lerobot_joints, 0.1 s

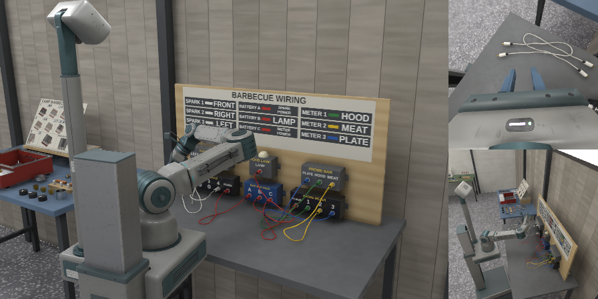R joints 31 78 86 94 -45 66 -65, 534 252 160, -28 55 -79, 89 46 1, 32. Torso joints 553. Camera -1039 -737 773, 88 40 -27, 41 -91 -2
{"j1.pos": 31.1, "j2.pos": 78.3, "j3.pos": 86.0, "j4.pos": 93.7, "j5.pos": -44.8, "j6.pos": 65.7, "j7.pos": -64.8, "grip.pos": 29, "t1.pos": 552.7}

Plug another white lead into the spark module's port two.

{"j1.pos": 23.1, "j2.pos": 82.1, "j3.pos": 86.6, "j4.pos": 86.1, "j5.pos": -44.0, "j6.pos": 76.5, "j7.pos": -78.4, "grip.pos": 29, "t1.pos": 552.3}
